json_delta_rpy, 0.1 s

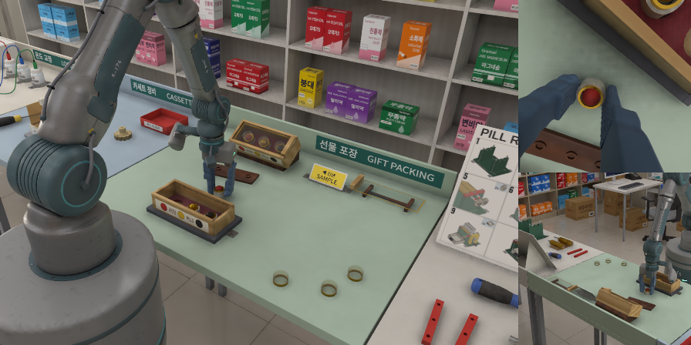R 479 -25 866, 0 0 -100, -24 97 0, 33. Base. Camera -410 -631 1574, 76 40 -52, 47 -88 2

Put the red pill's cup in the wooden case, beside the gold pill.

{"arm": {"position": {"x": 0.2, "y": 0.7, "z": 7.6}, "grip": 0.30}}
